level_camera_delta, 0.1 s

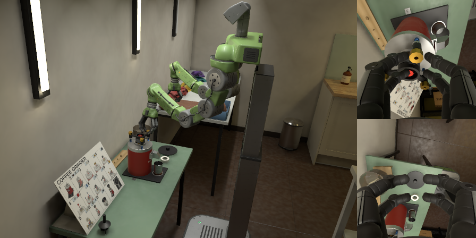R 13 761 2069, 0 100 0, 100 0 -5, 20, tips 19 -18 131, 18 18 130, -18 18 130, -18 -18 130. L -141 817 1666, -13 96 -23, 88 0 -48, 26, tips 18 21 147, 18 -21 146, -18 -20 147, -18 21 146. Base. Camera 1811, 3 40 92, 100 -7 0

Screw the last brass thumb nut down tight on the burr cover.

R500500500500500500499t500500500i500500500m500500500r500500500 L504500498500462499499t500500500i500500500m500500500r500499500 B500500500
